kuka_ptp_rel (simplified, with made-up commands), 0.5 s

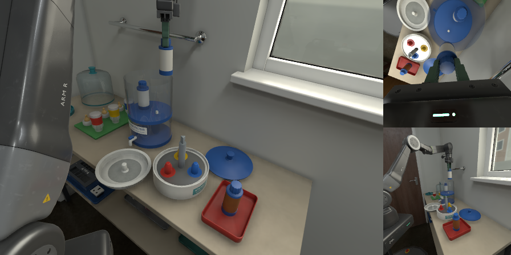R joints -61 44 32 0 104 -100, 421 521 1170, 1 0 -100, 32 95 0, 31. Torso joints 435. Base. Camera 230 -166 1297, 35 76 -55, 93 -37 8

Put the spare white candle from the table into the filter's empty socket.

PTP_REL {A1 -2.84, A2 0.09, A3 2.32, A4 0.32, A5 -2.18, A6 -2.66}
GRIP(0.0)
